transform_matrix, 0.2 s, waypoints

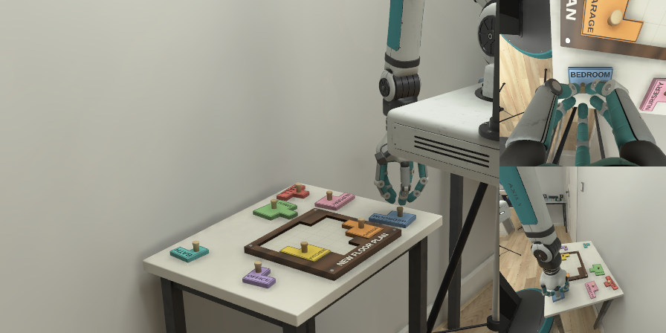R 427 -97 60, 0 0 -100, 83 -56 0, 25, tips 0 -20 147, 19 -6 147, 12 16 146, -12 17 146, -20 -6 147. Base. Camera -769 1166 752, 77 -55 -33, -60 -80 -6
matrix: 0.564 0.826 0.001 0.427 0.826 -0.564 0.000 -0.097 0.001 0.001 -1.000 0.060; gripper: 0.025; thumb: 0.000 -0.020 0.147; index: 0.019 -0.006 0.147; middle: 0.012 0.016 0.146; ring: -0.012 0.017 0.146; little: -0.020 -0.006 0.147
base: 0.000 0.000 0.000

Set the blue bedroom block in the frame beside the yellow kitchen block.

matrix: 0.565 0.825 0.001 0.427 0.825 -0.565 -0.001 -0.096 0.000 0.001 -1.000 0.039; gripper: 0.021; thumb: 0.000 -0.017 0.147; index: 0.016 -0.005 0.147; middle: 0.010 0.014 0.146; ring: -0.011 0.015 0.146; little: -0.017 -0.005 0.147
